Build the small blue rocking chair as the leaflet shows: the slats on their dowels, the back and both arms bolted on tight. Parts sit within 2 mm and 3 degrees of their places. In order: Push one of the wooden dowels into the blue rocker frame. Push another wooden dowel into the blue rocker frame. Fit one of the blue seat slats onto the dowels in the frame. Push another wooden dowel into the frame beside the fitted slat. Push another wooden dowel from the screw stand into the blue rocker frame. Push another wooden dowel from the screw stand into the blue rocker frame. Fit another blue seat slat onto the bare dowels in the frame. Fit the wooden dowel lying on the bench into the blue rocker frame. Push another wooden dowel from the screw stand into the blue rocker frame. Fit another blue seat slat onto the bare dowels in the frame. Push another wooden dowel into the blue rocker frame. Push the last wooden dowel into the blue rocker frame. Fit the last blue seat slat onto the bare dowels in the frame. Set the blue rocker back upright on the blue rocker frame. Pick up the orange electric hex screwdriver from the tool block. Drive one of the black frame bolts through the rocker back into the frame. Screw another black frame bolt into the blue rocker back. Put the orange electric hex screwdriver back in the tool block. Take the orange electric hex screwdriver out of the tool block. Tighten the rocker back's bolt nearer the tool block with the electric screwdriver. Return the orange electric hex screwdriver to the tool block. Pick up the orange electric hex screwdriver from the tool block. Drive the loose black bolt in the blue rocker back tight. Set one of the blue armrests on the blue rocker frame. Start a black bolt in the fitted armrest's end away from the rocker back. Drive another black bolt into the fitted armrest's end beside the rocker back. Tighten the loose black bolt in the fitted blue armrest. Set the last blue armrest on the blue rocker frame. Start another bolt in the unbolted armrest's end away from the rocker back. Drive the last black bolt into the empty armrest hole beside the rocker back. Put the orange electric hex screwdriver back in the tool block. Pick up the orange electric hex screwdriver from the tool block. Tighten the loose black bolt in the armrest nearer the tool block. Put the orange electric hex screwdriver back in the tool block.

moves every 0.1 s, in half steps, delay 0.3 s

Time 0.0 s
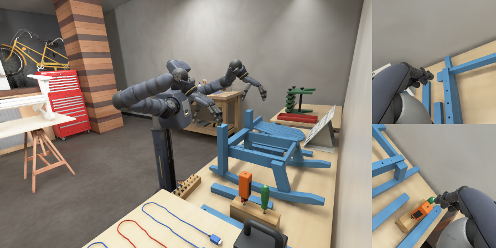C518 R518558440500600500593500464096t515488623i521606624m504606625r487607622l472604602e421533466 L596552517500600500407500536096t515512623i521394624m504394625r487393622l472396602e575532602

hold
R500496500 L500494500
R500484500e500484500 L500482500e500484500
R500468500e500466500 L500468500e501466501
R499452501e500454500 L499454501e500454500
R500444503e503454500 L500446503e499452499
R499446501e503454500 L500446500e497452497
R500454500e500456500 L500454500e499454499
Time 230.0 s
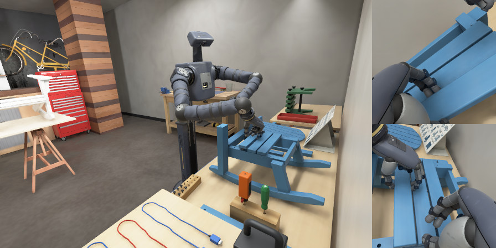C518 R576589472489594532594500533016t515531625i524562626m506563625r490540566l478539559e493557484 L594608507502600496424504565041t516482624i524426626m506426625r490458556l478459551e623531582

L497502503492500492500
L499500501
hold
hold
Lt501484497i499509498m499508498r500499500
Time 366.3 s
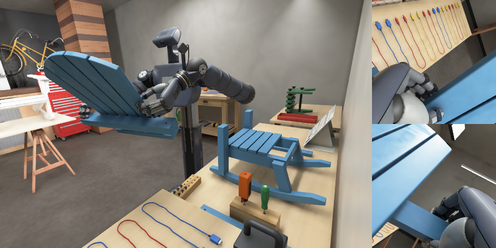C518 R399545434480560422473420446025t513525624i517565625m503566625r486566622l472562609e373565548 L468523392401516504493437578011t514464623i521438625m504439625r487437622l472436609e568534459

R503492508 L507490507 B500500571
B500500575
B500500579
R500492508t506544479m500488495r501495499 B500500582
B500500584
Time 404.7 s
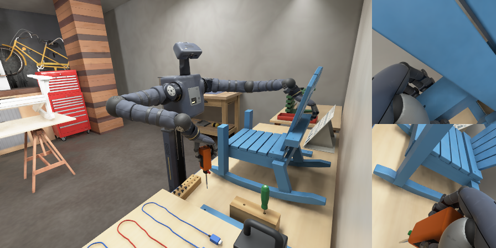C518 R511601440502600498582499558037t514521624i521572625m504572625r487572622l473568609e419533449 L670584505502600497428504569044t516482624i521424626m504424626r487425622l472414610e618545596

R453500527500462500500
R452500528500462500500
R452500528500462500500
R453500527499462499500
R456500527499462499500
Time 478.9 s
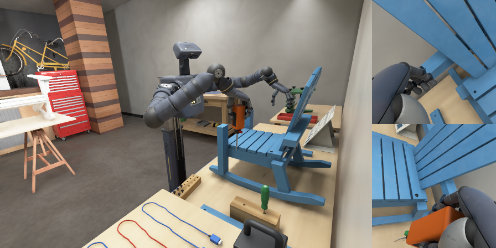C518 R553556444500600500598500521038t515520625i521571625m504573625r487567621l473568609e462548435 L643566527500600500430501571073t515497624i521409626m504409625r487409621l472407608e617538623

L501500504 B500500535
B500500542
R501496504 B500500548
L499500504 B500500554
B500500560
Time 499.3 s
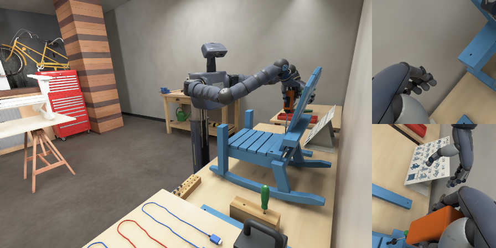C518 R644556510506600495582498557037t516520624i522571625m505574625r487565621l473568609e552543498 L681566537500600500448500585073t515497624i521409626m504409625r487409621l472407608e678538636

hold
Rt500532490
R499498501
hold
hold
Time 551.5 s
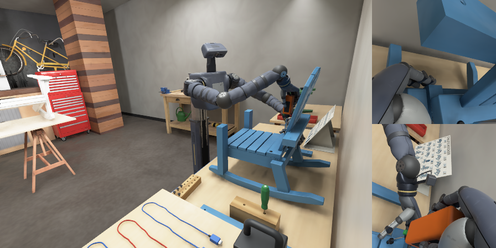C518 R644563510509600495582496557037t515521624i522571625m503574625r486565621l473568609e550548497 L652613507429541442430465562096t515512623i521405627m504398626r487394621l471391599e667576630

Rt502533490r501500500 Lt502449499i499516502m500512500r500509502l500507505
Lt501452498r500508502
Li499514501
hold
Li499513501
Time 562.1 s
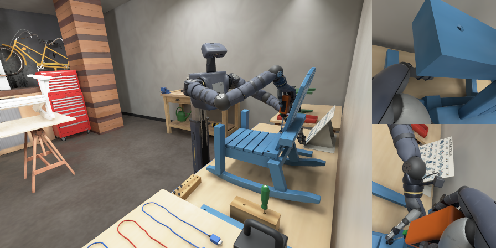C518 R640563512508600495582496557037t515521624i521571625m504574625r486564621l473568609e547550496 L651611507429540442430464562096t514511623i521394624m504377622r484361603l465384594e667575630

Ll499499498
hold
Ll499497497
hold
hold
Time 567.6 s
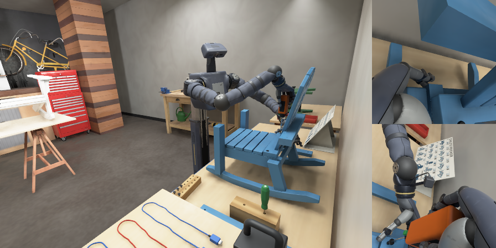C518 R639563514509600495582496557037t515521624i522571625m504574625r487564621l473568609e546550496 L647615510431540440427465559096t516516622i521398625m504402625r483360603l463380588e666578633

Lm499502502
hold
Lm500505504
Lm500507504
Lm500508504
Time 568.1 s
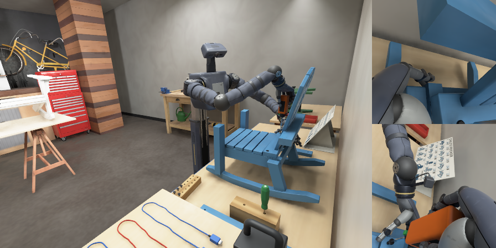C518 R639563514509600495582496557037t515521624i522571625m504574625r487564621l473568609e546550496 L647615510431540440428464559096t516515622i521398625m504401623r483360603l463380588e666578633

Lm500508503
Lm500507501
Lm499505498
Lm499498497
Lm499494496
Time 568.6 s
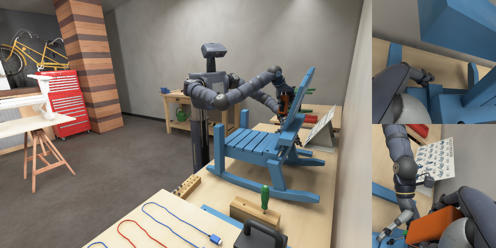C518 R639563514509600495582496557037t515521624i522571625m504574625r487564621l473568609e546550496 L647614510431540440427465559096t516516621i521398625m504404628r483360603l463380588e666578633

Lm499494495
Lm499498497
Lm500502500
Lm501504503
hold
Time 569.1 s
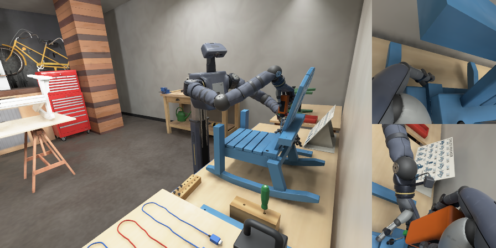C518 R639563514509600495582496557037t515521624i522571625m504574625r487564621l473568609e546550496 L647615510431540440428464559096t516516622i521398625m503398623r483360603l463380588e666578633

Lm501502502
Lm500502501
Lm500504501
Lm500505500
Rt503535489 Lm500505500
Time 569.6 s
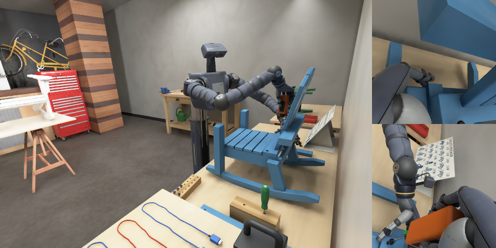C518 R639563514509600495582496557037t515521624i522571625m504574625r487564621l473568609e546550496 L647615510431540440428464559096t516516622i521398625m504401625r483360603l463380588e666578633

Lm500514499
Li501500500m500518499
Lm500518499
Lt499493503m500516499
Rt503534489i499483496m500486496 Li500498499m500514499
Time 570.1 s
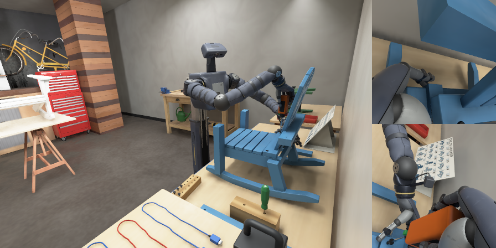C518 R639563514509600495582496557037t515520624i522571625m504574625r487564621l473568609e546550496 L647615510431540440428464559096t516516621i521398625m504404625r483360603l463380588e666578633

Lt499490504
hold
hold
Rt503532490
hold
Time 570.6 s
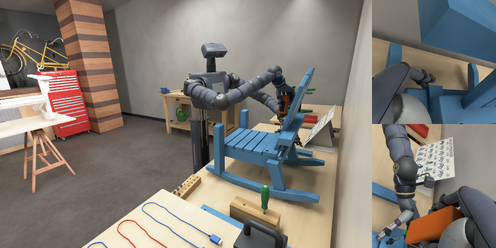C518 R639563514509600495582496557037t515521624i522571625m504574625r487564621l473568609e546550496 L647615510431540440428465559096t516519621i522402627m504407626r483360603l463380588e666578633

hold
hold
Ri498484496r500499500
Rt502531491
hold
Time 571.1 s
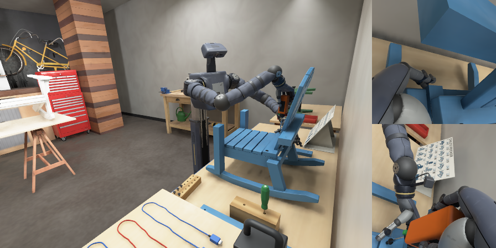C518 R639563514509600495582496557037t516520624i522571626m504574625r487564621l473568609e546550496 L647615510431540440428465559096t516518621i522402627m504407626r483360603l463380588e666578633

Rr501500500 Lt500490504
Rt501532490
hold
hold
Rt502532490i500483495r500498499 Lt500501500i499492498m500507500
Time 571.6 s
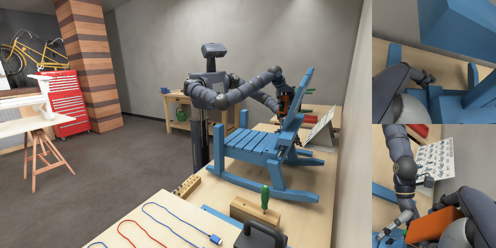C518 R639563514509600495582496557037t516521624i521571625m504574625r486564621l473568609e546550496 L647615510431540440428465559096t516519620i522402627m504407626r483360603l463380588e666578633

Lt500501500m500504500
Lm501500500
Lm500496500
Rt502534489i499482495m500485495 Lm500493500
Lm500491500
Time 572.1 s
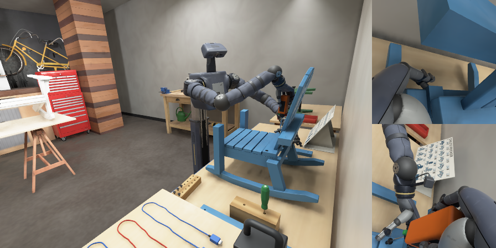C518 R639563514509600495582496557037t515521624i522571625m504574625r486565621l473568609e546550496 L647615510431540440428464559096t517521620i521397625m504407626r483360603l463380588e666578633

Lm500497500
Lm500502500
hold
Lm500503500
hold
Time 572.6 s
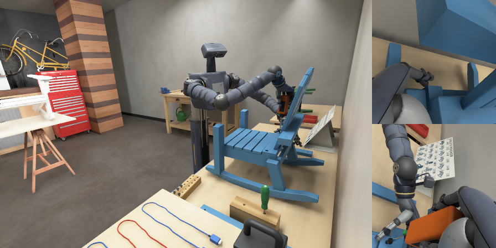C518 R639563514509600495582496557037t515521624i522571625m504574625r486565621l473568609e546550496 L647615510431540440428464559096t517520620i521396625m504399626r483360603l463380588e666578633

hold
hold
R496506504
R490502507e487498493
R492494506
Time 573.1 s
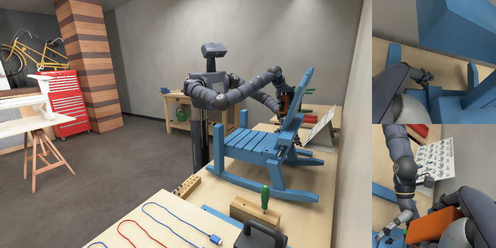C518 R639563514509600495582496557037t515521624i522571625m504574625r486565621l473568609e546550496 L647615510431540440428464559096t517521620i521396625m504403626r483360603l463380588e666578633

R494484503
R499474501
R499470501
R499480501t502533490i499483496
hold
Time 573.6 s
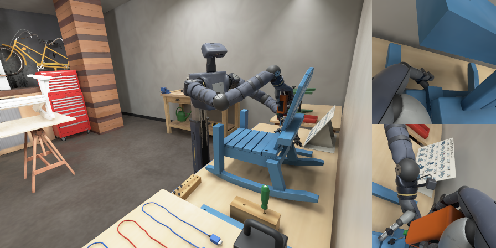C518 R638561515508600496582496557037t515521624i522571625m504574625r486564621l473568609e545548495 L647615510431540440428464559096t517521620i521396625m504403626r483360603l463380588e666578633

R500498500
Rt501531490m500486495
Rt501530491i499484496
Rt501529492m501487496r501499500
R500504500t501528492i499485496
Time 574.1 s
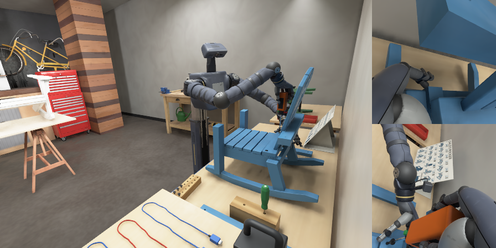C518 R638559515508600496582496557037t515521624i522571626m504574625r486564621l473568609e546547495 L647615510431540440428464559096t517521620i521396625m504403626r483360603l463380588e666578633

R500514500
R499520499m500487496
R496516496
R494506494t501529492
R494498494
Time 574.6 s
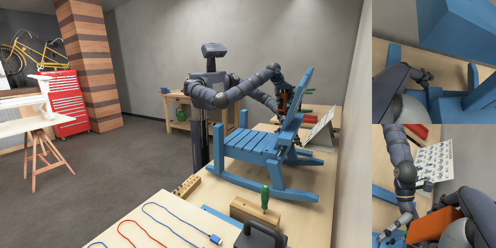C518 R638561515508600496582496557037t515520624i522571626m505574625r486565621l473568609e545549495 L647615510431540440428464559096t517521620i521396625m504403626r483360603l463380588e666578633

R494492494
R496486496
R496480496
R496478499
R499480501
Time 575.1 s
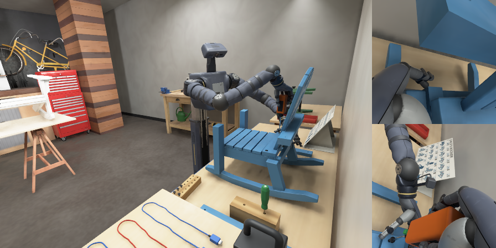C518 R637562513509600496582495557037t515520625i521571626m505574625r486564621l473568609e544549494 L647615510431540440428464559096t517521620i521396625m504403626r483360603l463380588e666578633

hold
hold
hold
R487500484500510500500 L500504500
R476500468500522500500 L500506500
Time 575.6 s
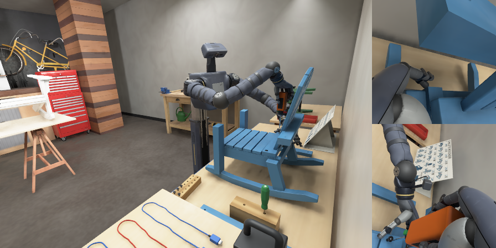C518 R636558513509600496582496557037t515520625i521571626m505574625r486564621l473568609e544547494 L647615510431540440428464559096t517521620i521396625m504403626r483360603l463380588e666578633

R463500452500532500500 Lt499497501
R457500446500536500500
R456500445499538501500
R459498445499540501500
R459500445499540501500
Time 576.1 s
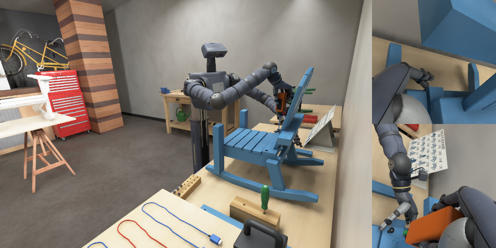C518 R630558506507600494591496542037t515520625i521571626m505574625r486564621l473568609e535549491 L647615510431540440428464559096t519522619i521396625m504403626r483360603l463380588e665578633

R459500445499538499500
R457500446500538500500
R457500446499538501500
R459500445499538501500e455490492
R459500445499538501500
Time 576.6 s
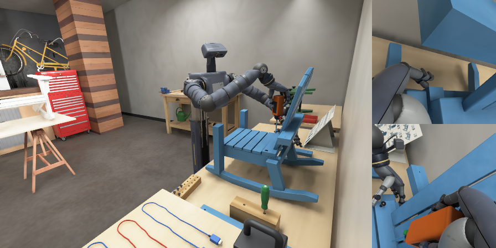C518 R619559491505599491600496508037t515520625i521571626m505574625r486564621l473568609e522549487 L647615510431540440428464559096t518522619i521396625m504403626r483360603l463380588e665578633

R457498443499540501500
R456500445499540501500
R457500446500538500500
R460500446500538500500
R459500445499538501500
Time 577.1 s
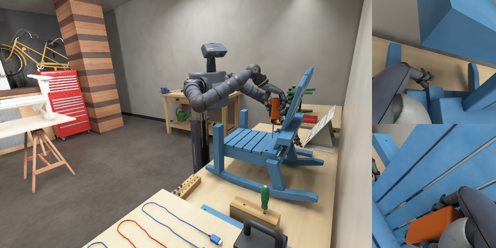C518 R608559476500599490596497472037t515520625i521571626m505574625r486564621l473568609e512548486 L647615510431540440428464559096t518522619i521396625m504403626r483360603l463380588e665578633

R462504448499536501500
R472514463499526501500
R484524479499514501500
R494518492500506500500
R499506499500502500500
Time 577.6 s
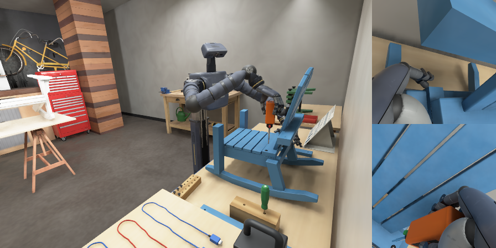C518 R597561462497599490581497441037t515520625i521571626m505574625r486564621l473568609e506548485 L647615510431540440428464559096t518522619i521396625m504403626r483360603l463380588e665578633

hold
hold
hold
hold
R503498500
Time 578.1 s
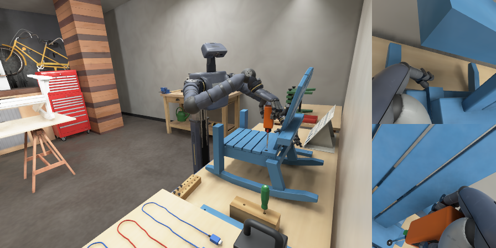C518 R595564461496599490578497438037t515520625i521571626m505574625r486564621l473568609e505549486 L647615510431540440428464559096t518522619i521396625m504403626r483360603l463380588e665578633

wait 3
R496504504
R493508507
R496508504
R499504501
hold
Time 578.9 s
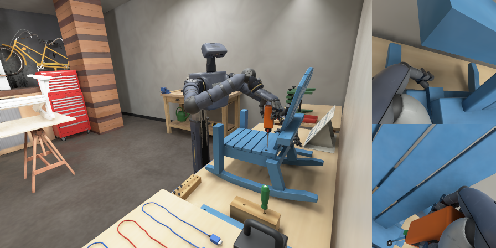C518 R595565461496599490579497438037t515520625i521571626m505574625r486564621l473568609e504549486 L647615510431540440428464559096t518522619i521396625m504403626r483360603l463380588e665578633

R500500500
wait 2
R500500500
R501502499
R501502499
R501504499
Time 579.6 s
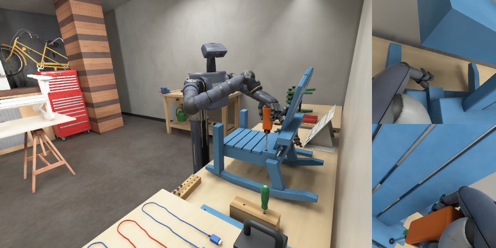C518 R595566461496599490578497438037t515520625i521571626m505574625r486564621l473568609e503550486 L647615510431540440428464559096t518522619i521396625m504403626r483360603l463380588e665578633

R500506500
R500506500
R500504500
hold
hold
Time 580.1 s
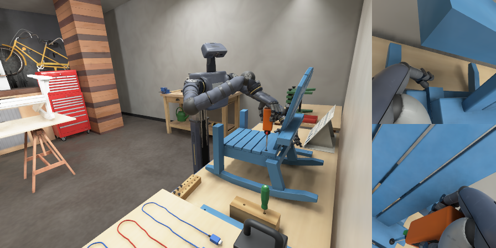C518 R595567461496599490579497438037t515520625i521571626m505574625r486564621l473568609e503551486 L647615510431540440428464559096t518522619i521396625m504403626r483360603l463380588e665578633

hold
hold
R500502500500486500500
R500502500500472500500
R497502500500466500500
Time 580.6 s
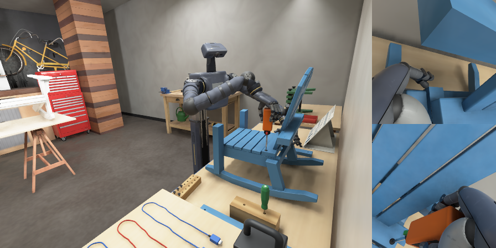C518 R595567461496599490579497438037t515520625i521571625m505574625r486565621l473568609e503551486 L647615510431540440428464559096t518522619i521396625m504403626r483360603l463380588e665578633

R497500500500468500500
R500498500500478500500
hold
hold
hold
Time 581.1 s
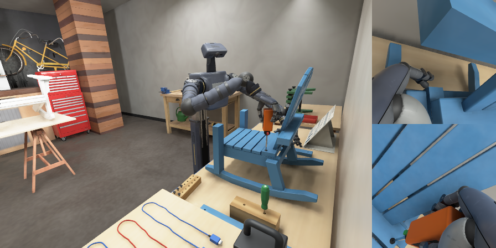C518 R595568461498599489592497460037t515520625i521571626m505574625r486565621l473568609e500551486 L647615510431540440428464559096t518522619i521396625m504403626r483360603l463380588e665578633

R500498500499486499500
R499498501499472499500
R497498500500466500500
R500498500500466500500t498529491r500502500e496492499
R500498500500478500500t496530490i500483495r500503501
